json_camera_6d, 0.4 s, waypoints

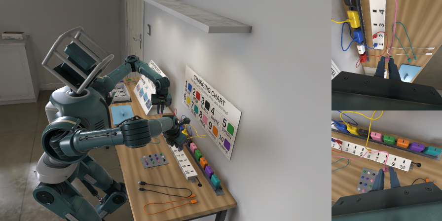R 66 178 1247, 25 62 75, 75 37 -55, 16. L -33 5 1487, -8 72 69, -98 6 -18, 11. Base. Camera 910, 6 -87 -49
{"right": {"position": [0.066, 0.178, 1.247], "rotation": [0.618, -0.696, 0.366, 0.745, 0.371, -0.554], "gripper": 0.016}, "left": {"position": [-0.033, 0.005, 1.487], "rotation": [0.165, 0.697, -0.698, -0.983, 0.056, -0.177], "gripper": 0.011}, "base": [0.000, 0.000, 0.000]}

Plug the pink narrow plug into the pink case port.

{"right": {"position": [0.062, 0.208, 1.262], "rotation": [0.201, -0.890, 0.409, 0.978, 0.157, -0.139], "gripper": 0.000}, "left": {"position": [-0.033, 0.005, 1.487], "rotation": [0.165, 0.697, -0.698, -0.983, 0.056, -0.177], "gripper": 0.000}, "base": [0.000, 0.000, 0.000]}
